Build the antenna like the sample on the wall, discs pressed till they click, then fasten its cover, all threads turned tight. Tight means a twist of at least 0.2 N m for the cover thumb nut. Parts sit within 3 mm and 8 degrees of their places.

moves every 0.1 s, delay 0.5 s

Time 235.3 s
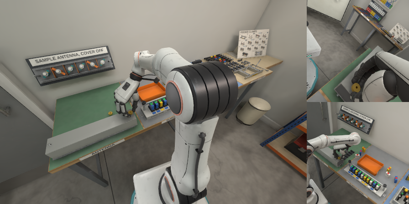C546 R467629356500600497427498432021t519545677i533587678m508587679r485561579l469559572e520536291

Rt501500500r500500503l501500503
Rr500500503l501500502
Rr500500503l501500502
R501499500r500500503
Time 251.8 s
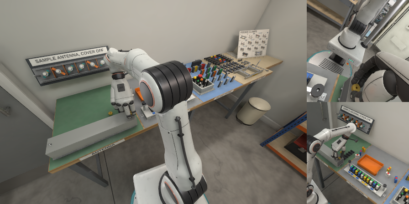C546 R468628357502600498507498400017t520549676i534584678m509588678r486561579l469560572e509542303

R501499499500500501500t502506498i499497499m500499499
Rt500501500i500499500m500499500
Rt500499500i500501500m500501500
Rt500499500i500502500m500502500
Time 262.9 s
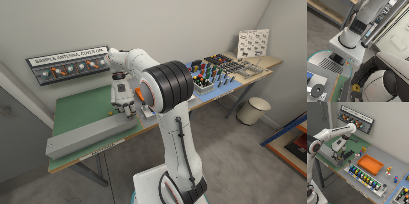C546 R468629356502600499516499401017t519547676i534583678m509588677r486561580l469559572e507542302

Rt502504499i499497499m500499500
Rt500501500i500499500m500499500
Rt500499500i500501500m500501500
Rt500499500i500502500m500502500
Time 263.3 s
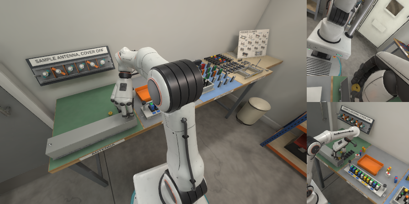C546 R468629356500600498490499401017t520548676i534584678m509588677r486561580l469559572e511541301

Rt500498500i500502500m500503500
Rt500498500i500503500m500503500
Rt500495500i500508500m500505500r500498503l500499502
Rt501495500i500507500m500504501r500499505l501497507
Ri500504500m500501501r500499505l500498505
Rr500498509l501497505
Rl501498504
Rr500499507l501498504
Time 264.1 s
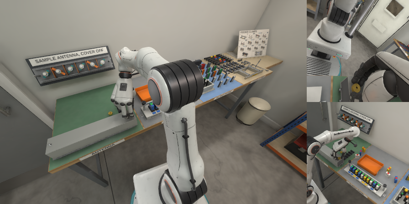C546 R468629356500600498490498400026t520543676i534589678m509592677r486560580l469559573e511541301

R501498500500491500500l501500503
R500497500500472500500
R499497499500456500500l500501502
R499496499500450499500
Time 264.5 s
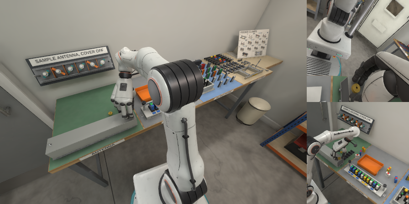C546 R468629356500600498490498400032t521540676i534593678m509594678r486557590l470555580e511541301

R499496499500449498500
R499496499500448498500
R500496498500448499500
R501497498501448499500
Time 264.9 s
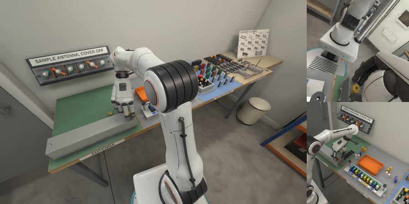C546 R468628357499600499519499402032t521540676i534593678m509593678r486557594l470555583e509542302

R501498499501449499500
R500499499501449499500
R501499499501448499500
R502498498501448499500
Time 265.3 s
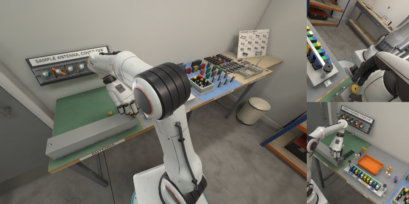C546 R467627356500600499583499444032t521540676i534593678m509593678r486557594l469555584e504541297

R502498498501448500500
R502498499501448500500
R501498499501448501500
R502498499501449501500
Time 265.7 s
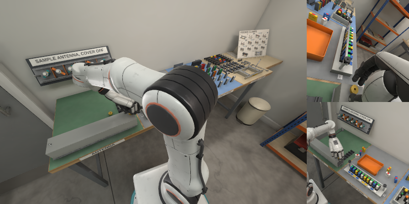C546 R467627356502600500596499529032t521540676i534593678m509593678r486557594l469555584e515535280

R502499498501454501500
R502499499501461501500
R502499500501467501500
R502498500501472501500
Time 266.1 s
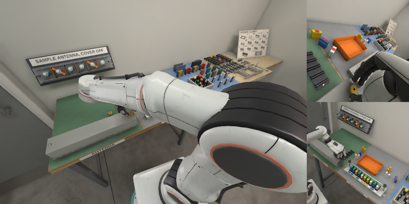C546 R467627356501600500546499589032t521540676i534593678m509593678r486557594l469555584e536534265

R501498500501476502500
R501499500500479502500
R502499501500480501500
R502499501501480501500
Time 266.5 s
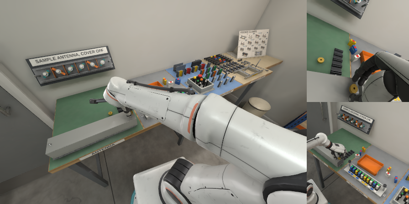C546 R467627356501600501492500600032t521540676i534593678m509593678r486557594l469555584e546537254

R501499501500481501500
R501499501500481501500
R501499501500481501500
R501499501500480501500
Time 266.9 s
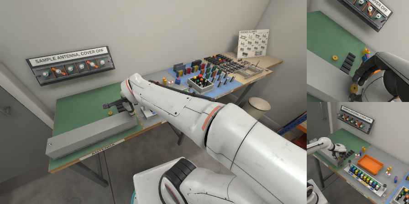C546 R468627356500600501457499590032t521540676i534593678m509593678r486557594l470555584e546539246

R501499501499479501500
R501500501499477501500
R500500501499474501500
R501500501499471500500
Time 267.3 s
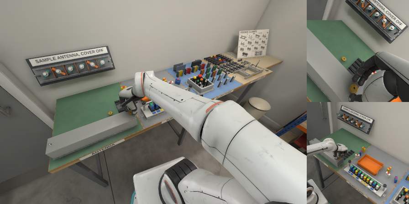C546 R468626356500600502429499571032t521540676i534593678m509593678r486557594l469555584e540539245

R501501501499468500500
R501502501499464500500
R501503501499460500500
R500503501498456500500
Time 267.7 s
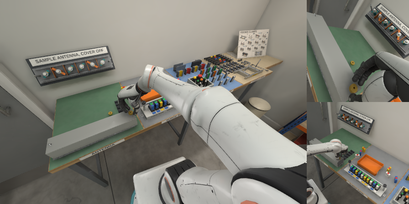C546 R468626356499600501409498541032t521540676i534593678m509593678r486557594l470555584e534536252

R500504501498453499500
R500504501498453499500
R500503501498456499500
R501502501498473499500
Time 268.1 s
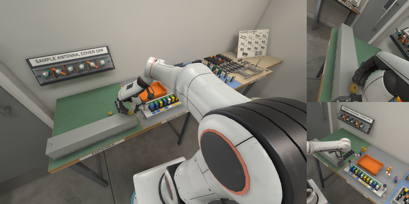C546 R468627356498600501401498487032t521540676i534593678m509593678r486557594l470555584e528534269

R501501500498491498500
hold
hold
Rt500502500i500497500m500498500
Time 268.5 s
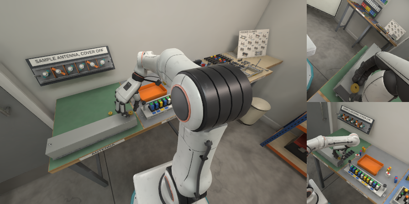C546 R468628356498600500433498426032t521540676i534593678m509593678r486557594l470555584e520536290

Rt500504500i500495500m500495500
Ri500495500
R501499499t500503500i500495500m500495500
Rt500503500i500495500m500501500
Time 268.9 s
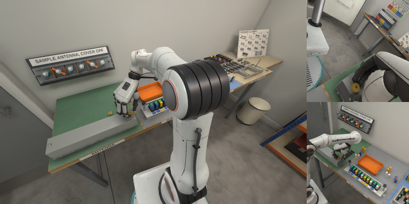C546 R468629357499600499439498421032t521540676i534593678m509593678r486557594l470555584e519537294

R501500499500504500500i500495500m500501500
R501500499500521500500t500503501i500499500
R502499499501539500500t500503501
R502498499501547501500t500504500
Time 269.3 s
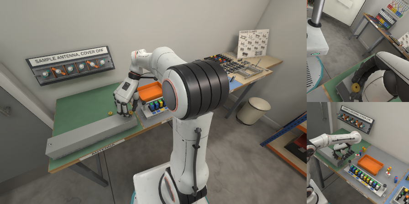C546 R468628356499600498439498421024t521544676i534588678m509589678r486557594l469555584e519537294

R501498499501549501500t500506500
R501498499502546501500t501504499i499496499m500498499
R501498499503542501500t501507498i498494499m500496499r500500497l501500498
R501499499502539501500t501511496i498492498m500494498r500500496l501501496
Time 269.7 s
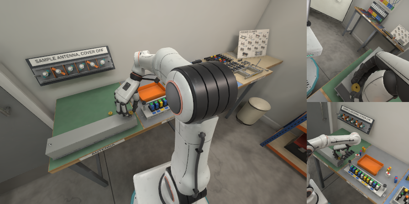C546 R468629356500600498418499443020t521547677i535586679m509590678r486557594l469555584e522535286

R500498500502534501500t501512496i498492497r500500496
R501498500502530501500r500500496l501501496
R501498500502528500500r500500496l501501497
R501498501502525500500r499500496l501501497
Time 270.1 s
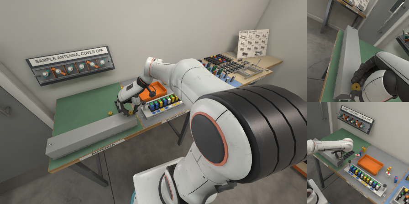C546 R468629356499600498400499509018t521549677i534586679m509589678r486557593l470555584e529534264

R501498501502522500500r499501496l500501497
R501498501501520500500
R501498501501519500500t499511497m500497499r500501496l500501497
R501498501501519499500
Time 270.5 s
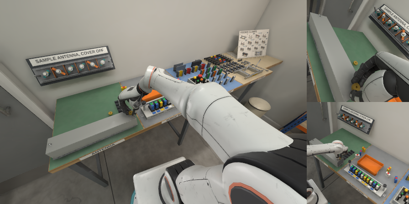C546 R468629356498600499414499551016t522550677i534586678m509588678r486557588l470557579e534536252

R501498501501519499500r500501497l500501497
R501498502501518499500
R502498502500519499500r500502498
R502498501500521499500
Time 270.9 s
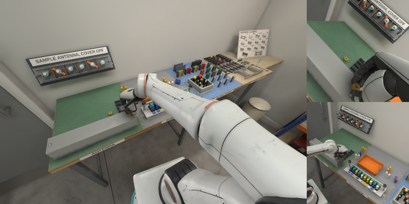C546 R468629355498600500438499579016t522549677i534586678m509588678r486558583l469558575e542539245

R502498501501523499500
R502498502501526499500
R502498502500529499500
R502498502500535499500
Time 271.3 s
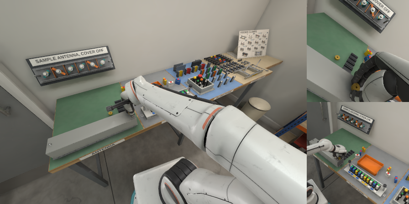C546 R467629355499600501463499593017t521549677i534586678m509588678r486559580l469559572e546539246

R502498502500543499500
R502498502499549499500
R502498502499551498500
R502499502499552498500
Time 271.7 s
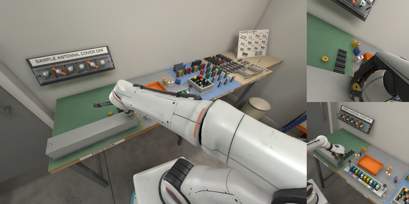C546 R467629355499600502501498600017t521549677i534586678m509588678r486560580l469559572e546538254

R503499501499553499500
R503499501498552499500
R503499501498552499500i499495499r499501499
R503499501498552499500
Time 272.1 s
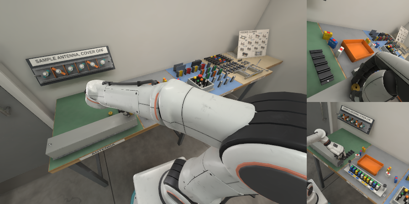C546 R467629356499600502565499576017t521548677i534585678m509587677r486560580l469559572e530534269

R503499500498553500500
R503500500498553500500
R503500500498553500500
R502499499499552501500t503513496
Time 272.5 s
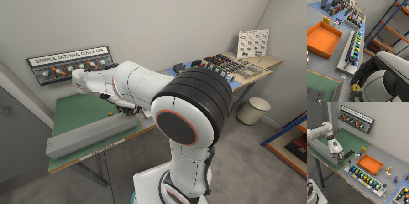C546 R467629356501600502599499517017t520547677i534584678m509587677r486560580l469559572e515535280

R502499499499552501500
R503499499499550502500
R503499499499548502500
R502499499499539502500
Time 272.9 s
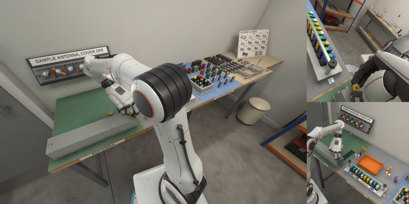C546 R468629357502600500581498441017t519548677i534584678m509588677r486561579l469559572e504540295

R501499499499520502500t504512497
R501499499500505502500
Rt504510497m499497499
Rt503509497i499496498m499498499
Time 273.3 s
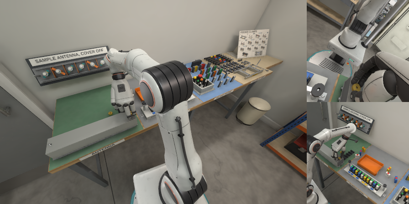C546 R468629357502600499517499401017t519548677i534584678m509588678r486561579l469559572e507542302

Rt502505499i500498499m500499500
Rt500501500i500499500m501500500
R501498499t499499500i500501500m501501500
Rt500499500i500501500m500502500
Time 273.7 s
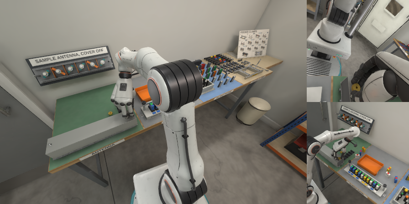C546 R468629357501600498490498401017t520549677i534585678m509588678r486561579l469559572e511541302

Rt500498500i500502500m500503500
Rt500498500i500503500m500503500
Rt500493500i499508500m500506500r500499502l500499502
Rt501494500i499506500m500504500r500497509l501497508
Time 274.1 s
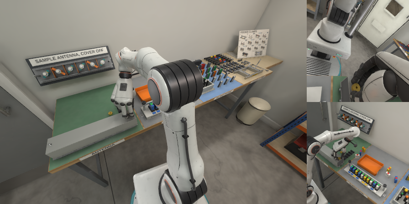C546 R468629356500600498490498401020t520547677i534586678m509589678r486561579l469559572e511541302

Rm500501500r500499507l501498505
Rm500498500r500499504l502497505
Rr500500503l501498504
hold
R501498499500491500500r500500503
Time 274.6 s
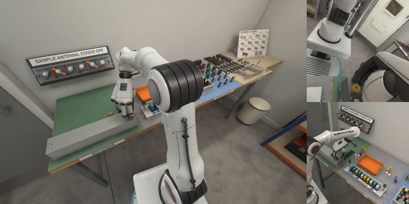C546 R468629356500600498490498401030t520542677i534592678m509595678r486560581l469559573e511541302

R500497499500471500500r500500503l500500502
R499497499500456500500r500500503
R499497499500450499500r500500503l501501502
R499496499500449498500r500499502
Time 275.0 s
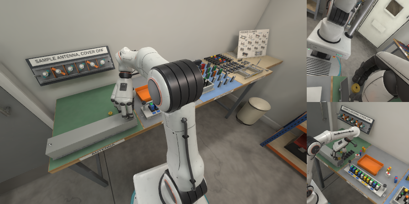C546 R468629356500600498490498401033t521540677i533594678m509594678r486558589l470555581e511541302

R499496499500449498500
R500496499500448499500
R501497498501448499500
R501498498501448499500
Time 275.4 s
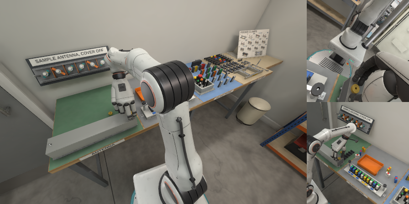C546 R468628356500600499546499411033t521540677i533594678m509594678r486558593l470555584e506542301

R501498499501448499500
R501498499501448499500
R501498498501449500500
R501499498501449500500
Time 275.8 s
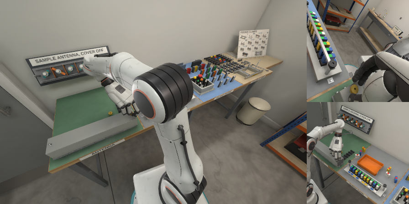C546 R467627356501600499596499471033t521540677i533594678m509594678r486557594l470555584e506539291

R502499499501448500500
R502498499501449500500
R502498499501450501500
R502498499501454501500
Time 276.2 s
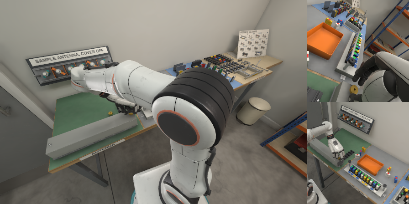C546 R467627356502600500592498538033t521540677i533594678m509594678r486557594l470555584e515535280

R502498499501462501500
R502499499501468502500
R502499500501472502500
R502498500501476501500
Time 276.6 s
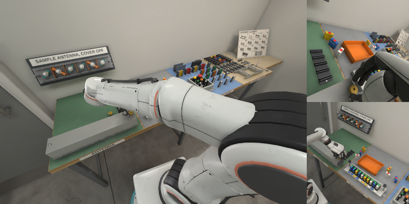C546 R467627356501600501529499596033t521540677i533594678m509594678r486557594l470555584e540535261

R501498501501478501500
R501499501500480501500
R502499501500481501500
R502499501500481501500
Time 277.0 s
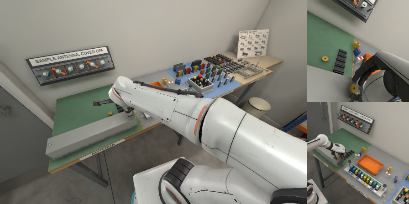C546 R468627356500600501477499597033t521540677i533594678m509594678r486557594l470555584e547539249

R501500501500482501500
R501500501500481501500
R501499501500480501500
R500499501499479501500
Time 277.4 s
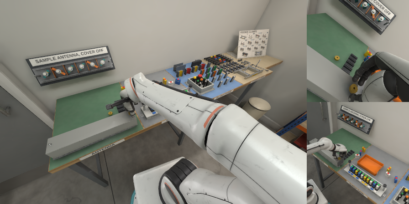C546 R468627356500600501447499585033t521540677i533594678m509594678r486557594l470555584e544539245

R500500500499477501500
R501500501499474501500
R501500501499471500500
R501500501499469500500
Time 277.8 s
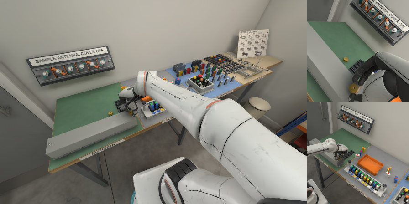C546 R468626356499600502425498566033t521540677i533594678m509594678r486557594l470555584e539538246

R501502501499464500500
R501503501499460500500
R500503501498456500500
R501503501498453499500
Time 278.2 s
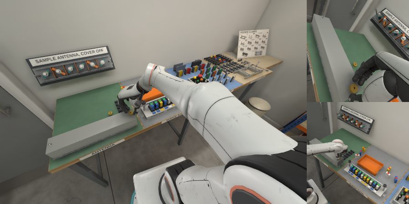C546 R468626356499600501405498532033t521540677i533594678m509594678r486557594l470555584e532535255

R501504501498452499500
R500504501498455499500
R500503501498472498500
R500501500498490498500
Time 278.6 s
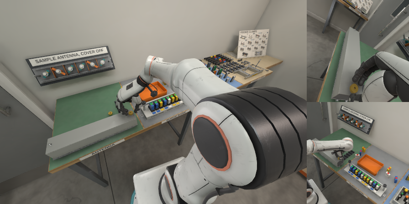C546 R468627356498600501404498472033t521540677i533594678m509594678r486557594l470555584e526534275

hold
hold
Rt501503500i500497500m500498501
Rt501506500i500494500m500496501
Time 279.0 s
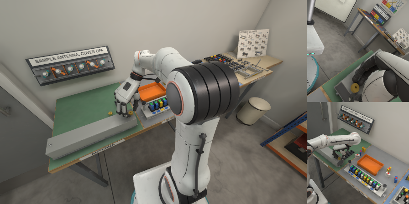C546 R468628356498600500436498423033t521540677i533594678m509594678r486557594l470555584e520536290

R501499499i500494500m500495500
Rt500505500i500494500m500494500
Rt500505500i500494500m500494500
R502500499500503500500t500505499i500498499m500499499
